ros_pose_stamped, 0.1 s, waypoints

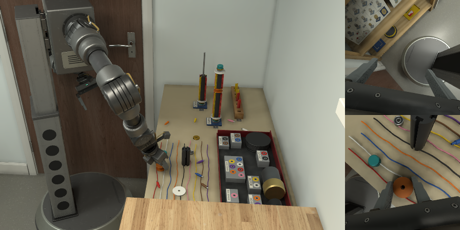R 309 -467 789, 42 21 -88, 45 -90 0, 42. L 134 105 808, 30 -34 -89, -95 -18 -25, 110. Base. Camera -83 -1647 1814, 29 79 -53, 94 -34 1
right_pose: {position: {x: 0.3085, y: -0.4668, z: 0.7894}, orientation: {x: -0.945, y: -0.223, z: -0.235, w: 0.054}}
right_gripper: {position: 0.0417}
left_pose: {position: {x: 0.1338, y: 0.1052, z: 0.8077}, orientation: {x: 0.732, y: -0.639, z: 0.233, w: 0.031}}
left_gripper: {position: 0.1100}
base: {forward: 0.0000, left: 0.0000, turn_left: 0.000}

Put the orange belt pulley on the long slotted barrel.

right_pose: {position: {x: 0.3085, y: -0.4666, z: 0.7896}, orientation: {x: -0.947, y: -0.219, z: -0.230, w: 0.053}}
right_gripper: {position: 0.0337}
left_pose: {position: {x: 0.1343, y: 0.1050, z: 0.8075}, orientation: {x: 0.732, y: -0.639, z: 0.233, w: 0.031}}
base: {forward: 0.0003, left: 0.0000, turn_left: 0.000}
